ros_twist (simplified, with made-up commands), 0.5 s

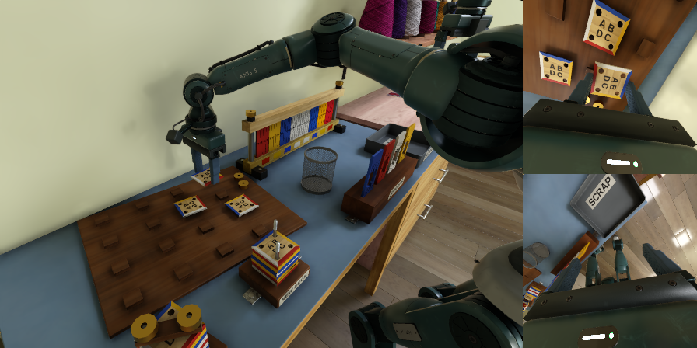R 400 -116 302, 0 0 -100, 0 -100 0, 110. L 399 564 71, 0 1 -100, 87 48 1, 58. Base. Camera -196 607 439, 81 -25 -53, -29 -96 2

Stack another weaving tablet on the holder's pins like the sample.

right_twist: {linear: {x: 0.000, y: 0.000, z: 0.000}, angular: {x: 0.00, y: 0.00, z: 0.00}}
right_gripper: {position: 0.110}
left_twist: {linear: {x: -0.226, y: -0.030, z: 0.082}, angular: {x: -0.01, y: 0.01, z: 0.02}}
left_gripper: {position: 0.048}
cmd_vel: {linear: {x: 0.000, y: 0.000}, angular: {z: 0.000}}
